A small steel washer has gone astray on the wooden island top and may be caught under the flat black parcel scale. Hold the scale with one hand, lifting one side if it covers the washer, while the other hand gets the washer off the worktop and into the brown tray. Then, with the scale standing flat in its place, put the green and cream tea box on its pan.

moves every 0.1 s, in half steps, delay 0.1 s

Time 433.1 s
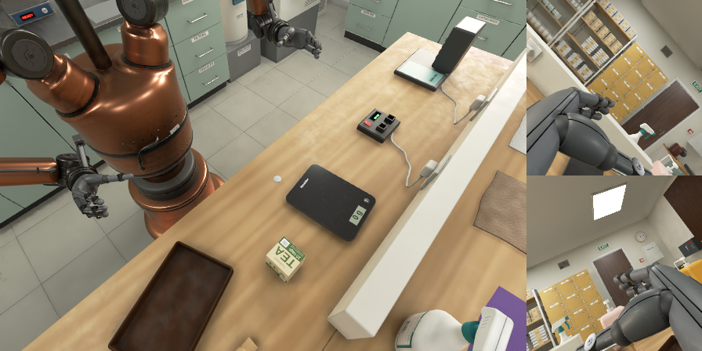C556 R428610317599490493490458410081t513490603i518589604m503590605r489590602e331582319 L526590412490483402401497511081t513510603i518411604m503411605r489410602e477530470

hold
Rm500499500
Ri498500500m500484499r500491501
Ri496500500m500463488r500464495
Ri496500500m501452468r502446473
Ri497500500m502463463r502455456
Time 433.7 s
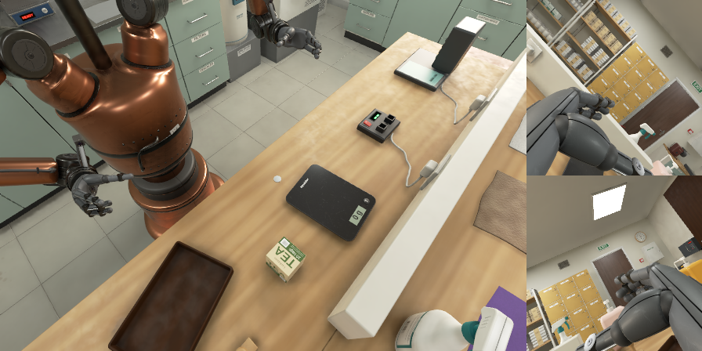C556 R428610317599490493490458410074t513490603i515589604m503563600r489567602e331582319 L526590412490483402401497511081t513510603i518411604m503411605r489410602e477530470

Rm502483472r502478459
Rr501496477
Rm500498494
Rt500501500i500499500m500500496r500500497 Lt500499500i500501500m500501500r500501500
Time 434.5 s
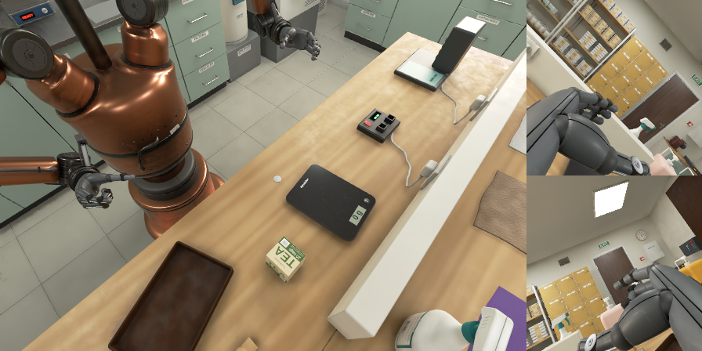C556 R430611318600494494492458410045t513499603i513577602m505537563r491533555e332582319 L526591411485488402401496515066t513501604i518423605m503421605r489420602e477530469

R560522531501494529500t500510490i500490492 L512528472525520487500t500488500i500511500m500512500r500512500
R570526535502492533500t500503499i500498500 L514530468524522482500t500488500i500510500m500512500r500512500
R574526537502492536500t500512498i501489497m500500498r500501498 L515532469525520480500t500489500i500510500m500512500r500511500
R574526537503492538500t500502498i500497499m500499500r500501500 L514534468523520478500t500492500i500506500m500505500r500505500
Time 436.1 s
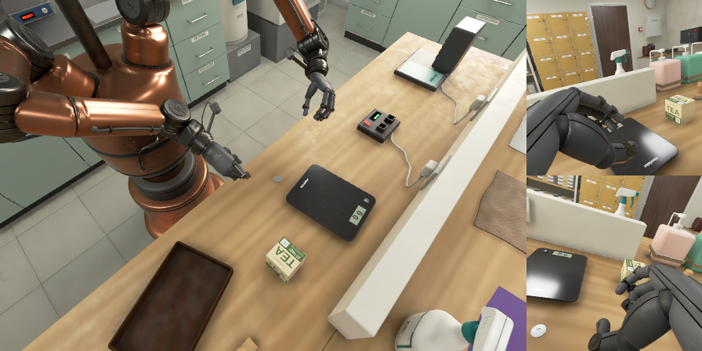C556 R493638349554583517548486413023t513515590i514564591m505537562r491534556e397564328 L536623383463568437437532571026t513480604i518441605m503441605r490441602e488547448

R562524531502494530500 L507536465512508466500
R548518525502494523500e551508542 L508536464512508466500
R533512518502496516500 L508536464513506463500
R521508509501498512500 L507536465513504463500
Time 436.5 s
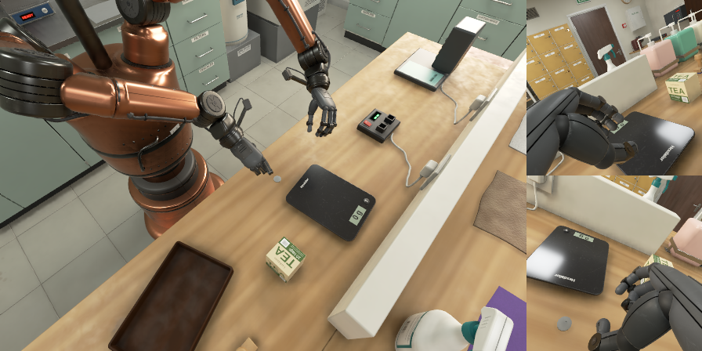C556 R505643356536591520554498416023t513515590i514564591m505537562r491534556e412563340 L538632376479581445451539578026t513480604i518441605m503441605r490441602e489551442

R512504506 L505534466511504465500
L506536468511502465500
L505532469508496464500
L503526473505492469500
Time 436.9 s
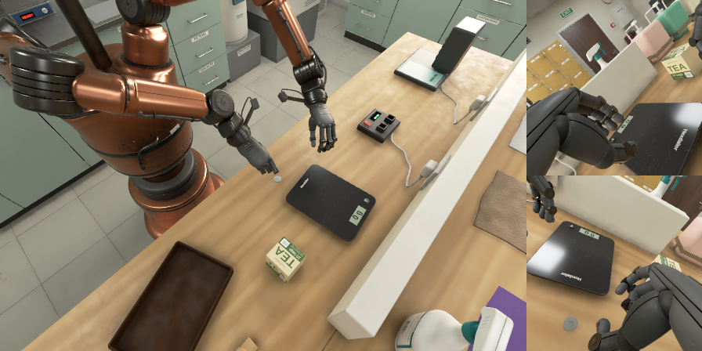C556 R507644357532593521554500416023t513515590i514564591m505537562r491534556e415564343 L541640369501588453464544582026t513480604i518441605m503441605r490441602e489554437

L503518483501492474500
L501512492499492481500
L499506496497494490500
L499502498499496496500
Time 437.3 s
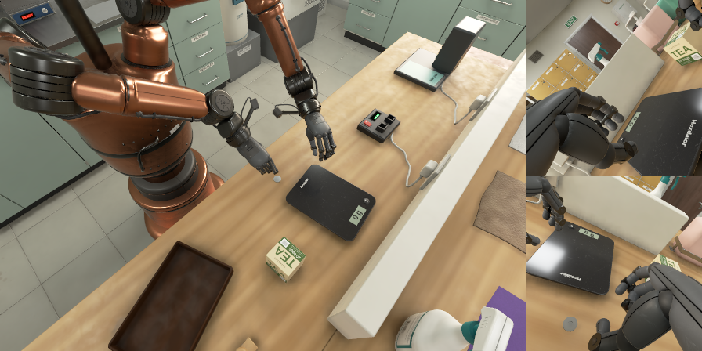C556 R507644357532592521554500416023t513515590i514564591m505537562r491534556e415564343 L542644366518587454467550580026t513480604i518441605m503441605r490441602e489556434

R500500500
hold
hold
hold
R501514502 L492514506497500500500
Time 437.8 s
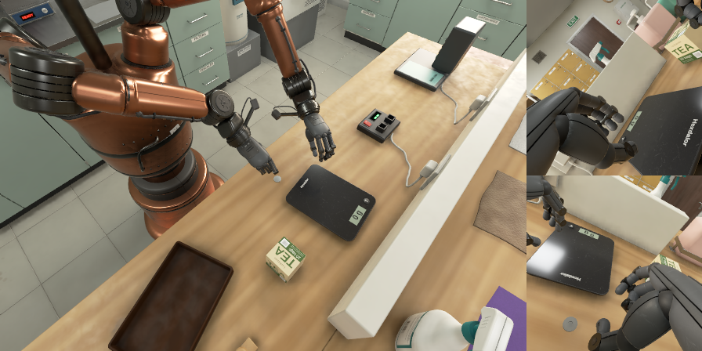C556 R507644357532592521554500416023t513515590i514564591m505537562r491534556e415564343 L542644365520587454466550580026t513480604i518441605m503441605r490441602e489556434

R505528504498500501500 L483530510493502498500
R508534504 L475548516489502495500
R508534504 L473558517486502495500
R506536505 L479558513490500497500
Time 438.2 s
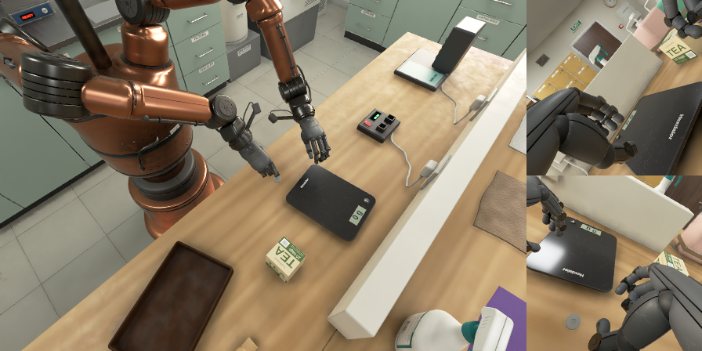C556 R508649357532593520554500416023t513515590i514564591m505537562r491534556e417567344 L539650367521584450468554578026t513480604i518441605m503441605r490441602e491561434

R505536504501502502500 L489552505493500498500
R507536502 L497542500
R507536502 L505532496
R507532502 L510520493
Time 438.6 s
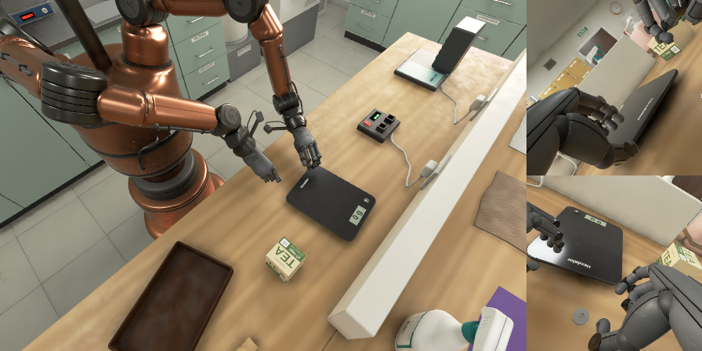C556 R509657358531593520554501416023t513515590i514564591m505537562r491534556e420573346 L536661369522581445469559575026t513480604i518441605m503441605r490441602e493572434

R505528504 L511510492
R502516503 L506504495
hold
R500500500 L500502500
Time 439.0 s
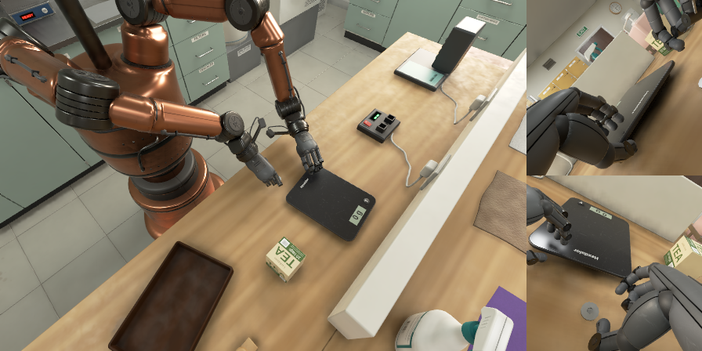C556 R511663359531593520554500416023t513515590i514564591m505537562r491534556e422578347 L538664367522581445469559575025t513479604i518441605m503441605r490441602e493576434

Lt499502501
R500502500 Lt499498501i500505500m500505500r500505500
R508516504e506522505 Lt499497501
R514528509 Lt500496500m500505500r500505500
R514530509499500498500 Lt500501500i500505500m500506500r500505500
R510526507 Li500505500m500505500r500505500
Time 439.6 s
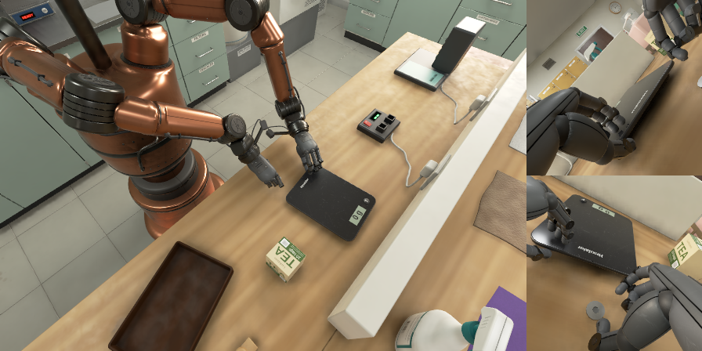C556 R512666360531593520553500415023t513515590i514564591m505537562r491534556e423581349 L538664367522581445469559575017t513476605i518446605m503446605r490445602e493576434

R505522504 Li500505500m500501500r500505500
R503518500502502499500 Li500505500r500506500
R500512500 Li500505500m500499499r500506500
Lt500497499i500501499m500502499
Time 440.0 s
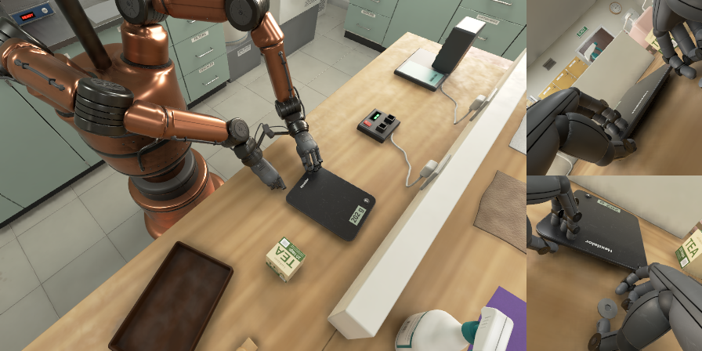C556 R514670360532593520553500415023t513515590i514564591m505537562r491534556e424585351 L538664367522581445469559575015t513477605i518450606m503448606r489451602e493576434

Rt500499501 Lt500492498i500504498m500504499r500502499
Ri499500501 Lr500502499
Rt500504501i500496501
hold
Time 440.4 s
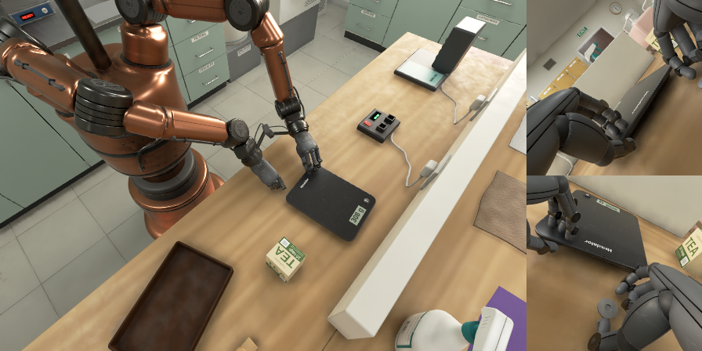C556 R514670360532592520553500415023t514515590i514564591m505537562r491534556e424585351 L538664367522581445470559575012t513476604i518452605m503450605r489454602e493576434

Ri500496501
Ri500496501
Ri500496501
Ri501496501
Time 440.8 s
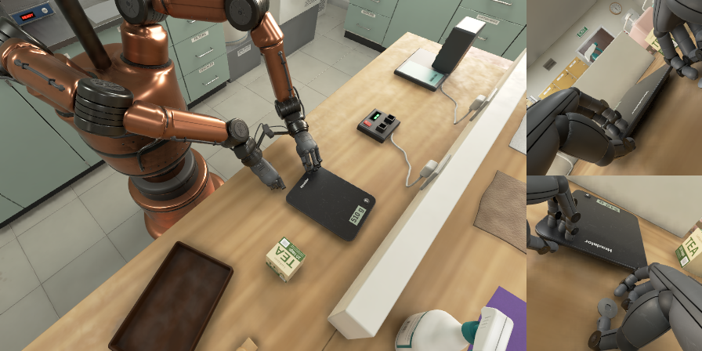C556 R514670360532592520553500415019t514517590i514560591m505537562r491534556e424585351 L538664367522580445470559575012t513476604i518452605m503450605r489454602e493576434

Rt500504500i501496500
Ri500496500
Rt500504501i500496501
Rt500504501i500496501
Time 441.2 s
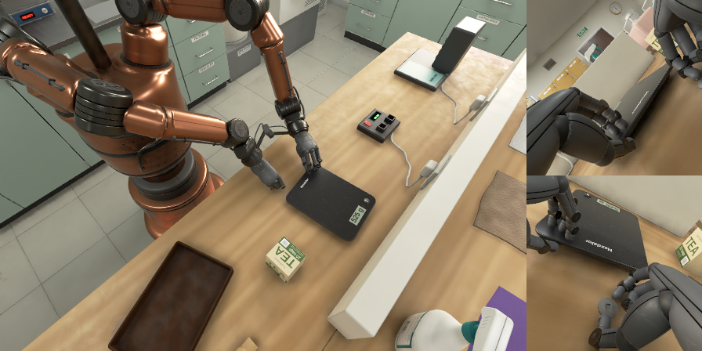C556 R514671361532592520553500415014t515519590i515555591m505537562r491534556e424585351 L538664367522580445470559575012t513476604i518452605m503450605r489454602e493576434

Rt499504501i500496501
Rt499501500i500496500
Ri500499500
Rt499503499i500497499m500500498r500500498
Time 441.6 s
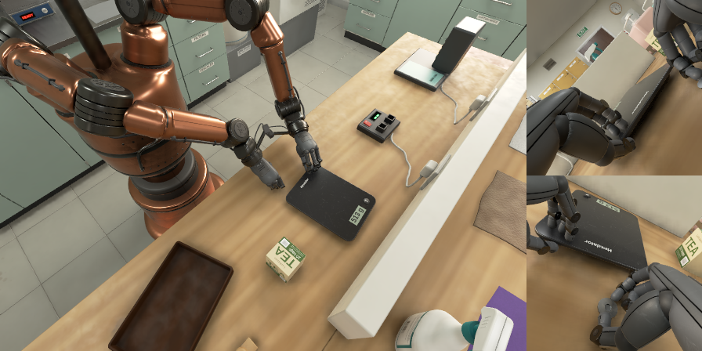C556 R514670360533592520553500415011t515521591i515553592m505537562r491534556e424585351 L538664367522580445470559575012t513476604i518452605m503450605r489454602e493576434

Rt499504499m500500497
Rt499504499i501496499r500500497
Rm500500497
Rm500500497r500500498
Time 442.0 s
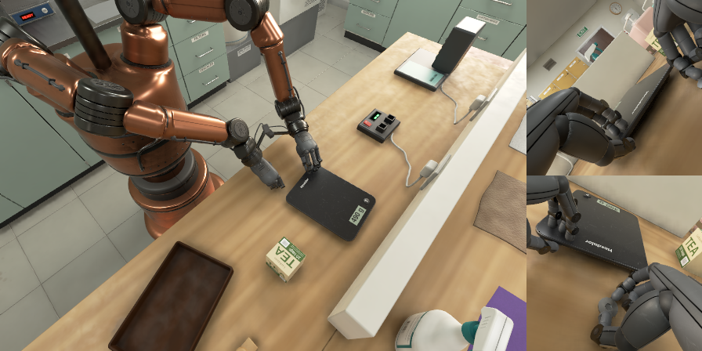C556 R514670361533592520553500415010t515522590i515553591m505537560r491534554e424585351 L538664367522580445470559575012t513476604i518452605m503450605r489454602e493576434

hold
R500508500m500500497r500500498
R500500500
R499490498m500500498r500500498
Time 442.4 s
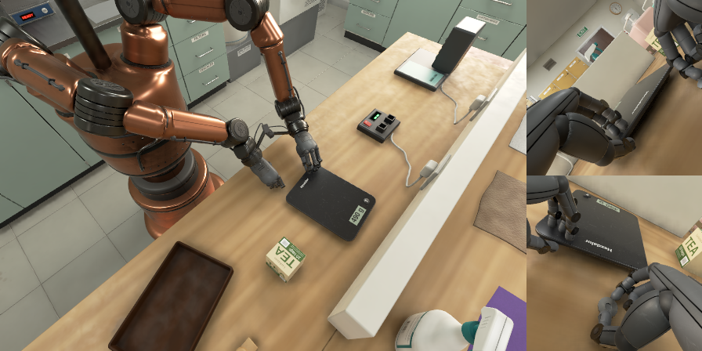C556 R513670361532592520553500415010t516522591i515554592m505537557r491534552e424585351 L538664367522580445470559575012t513476604i518452605m503450605r489454602e493576434

R497482492
R490476483t499501499i500496498m500501499r500501499
R474470462500498500500m500500501
R459466441
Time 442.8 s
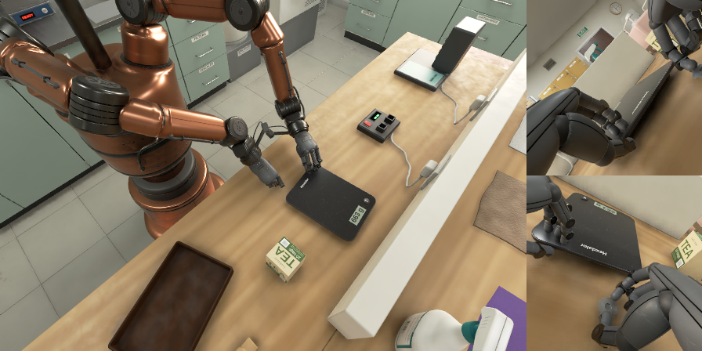C556 R512667359532593520553500415010t515523591i515554592m505537555r491534550e423582349 L538664367522580445470559575012t513476604i518452605m503450605r489454602e493576434

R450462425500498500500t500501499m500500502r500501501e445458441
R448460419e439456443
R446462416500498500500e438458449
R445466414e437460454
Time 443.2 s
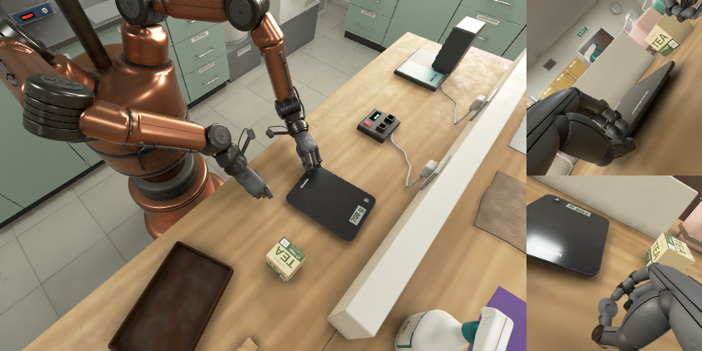C556 R502659344532593520554500416010t515522591i515553592m505537556r491535550e412573338 L538664367522580445470559575012t513476604i518452605m503450605r489454602e493576434

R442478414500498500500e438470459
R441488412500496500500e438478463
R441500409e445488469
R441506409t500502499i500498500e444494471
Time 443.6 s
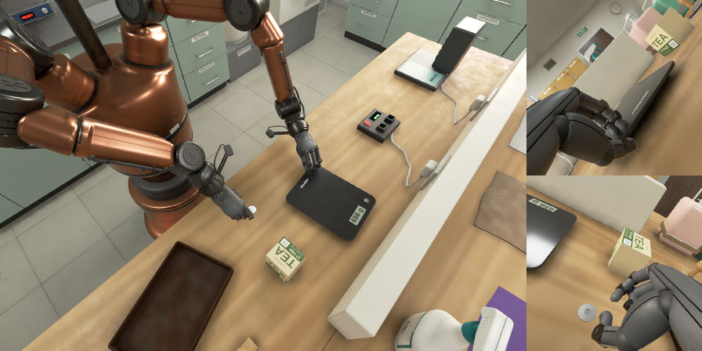C556 R490654325532593521556500417008t515523590i515551591m505537557r491535551e399566328 L538664367522580445470559574012t513476604i518452605m503450605r489454602e493576434

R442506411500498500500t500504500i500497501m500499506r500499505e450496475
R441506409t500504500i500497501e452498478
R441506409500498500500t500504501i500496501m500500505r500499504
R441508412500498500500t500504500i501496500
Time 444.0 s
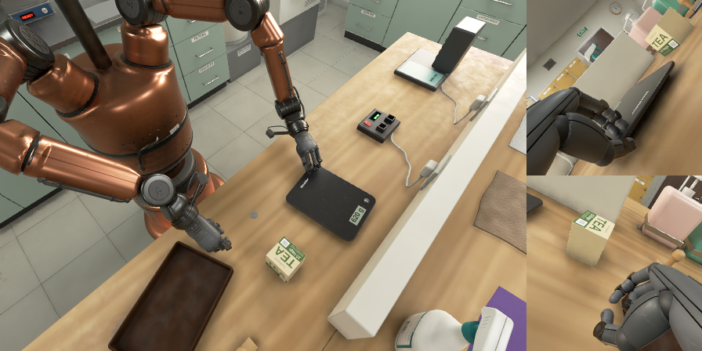C556 R477655306531593521557500418003t515526590i515548591m505536561r491534554e388565323 L538664367522580445470559575012t513476604i518452605m503450605r489454602e493576434

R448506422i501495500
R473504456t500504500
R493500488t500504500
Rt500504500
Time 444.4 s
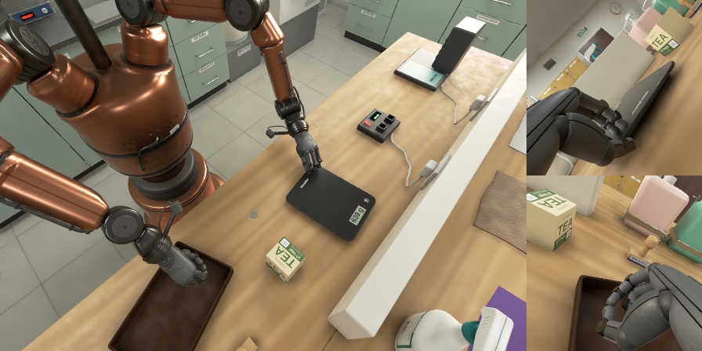C556 R467657290531592522557500418000t515530590i516543592m505537562r491534555e382565321 L538664367522581445470559575012t513476604i518452605m503450605r489454602e493576434

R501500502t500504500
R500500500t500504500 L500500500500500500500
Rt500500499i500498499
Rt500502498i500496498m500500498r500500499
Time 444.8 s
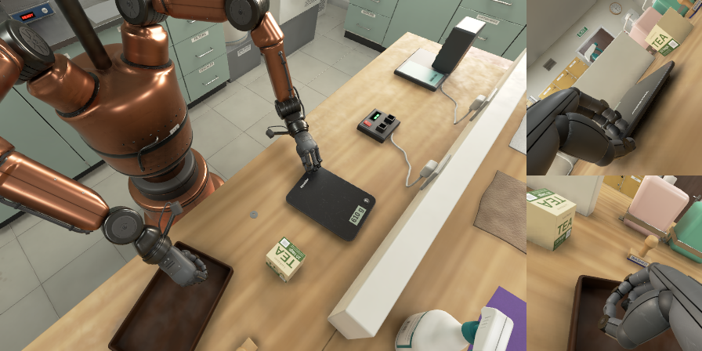C556 R467657290531593521557500418000t515533591i516543592m505537563r491534555e382564321 L538664367523580445470559574012t513476604i518452605m503450605r489454602e493575434

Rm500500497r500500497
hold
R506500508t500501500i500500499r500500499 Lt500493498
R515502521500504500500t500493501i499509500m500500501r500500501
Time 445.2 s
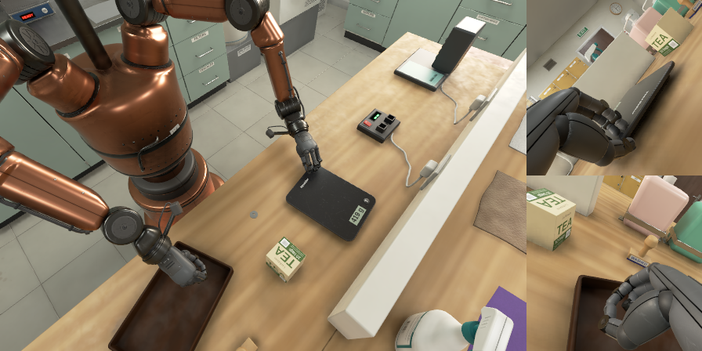C556 R467657290531593521557500418000t514533590i516542592m505537560r491534553e382564321 L538664367522580445470559574012t513476604i518452605m503450605r489454602e493575434

R526506536500508500500t499485501i497519500m500500502r500500502
R535508551500510500500t499484499i497520500r500500502 Lm500502499
R541508559500512500500t499487500m500500502
R543508563500512500500r500500501
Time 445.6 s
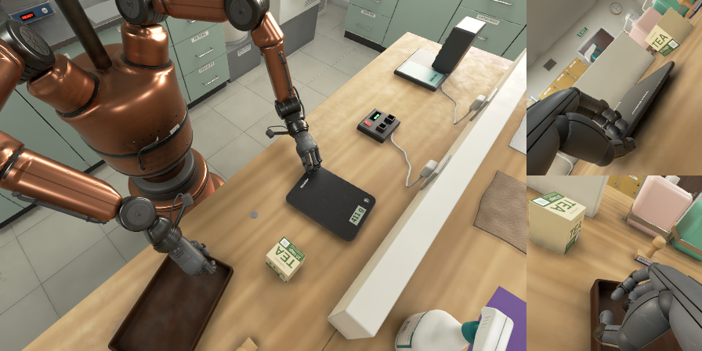C556 R472658297532593520553500415013t514521591i514557592m505537561r491534554e384567321 L538664367522580445470559574012t513476604i518452605m503450605r489454602e493575434

R543508563500512500500t500497500
R543510563500512500500i500501500e539524513
R542510561500512500500
R542510561500514500500
